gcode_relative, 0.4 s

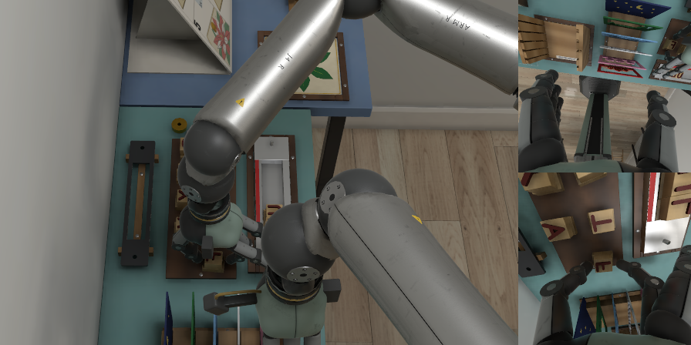R 554 -252 34, -5 1 -100, -99 15 5, 35, tips 0 -27 145, 23 102 129, 0 25 147, -23 102 129. L 485 -28 250, 0 0 -100, 0 -100 0, 126, tips 0 76 145, 23 -74 147, 0 -74 147, -23 -74 147. Base. Camera 597 361 1214, -9 -54 -84, -99 9 5

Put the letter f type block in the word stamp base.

T1 G91 G1 X0.2 Y0.4 Z-1.4 A0.0 B0.0 C0.0 S21.1
T1 M100 (thumb) 0.0 6.9 -0.6
T1 M100 (middle) 0.0 -7.8 -0.5
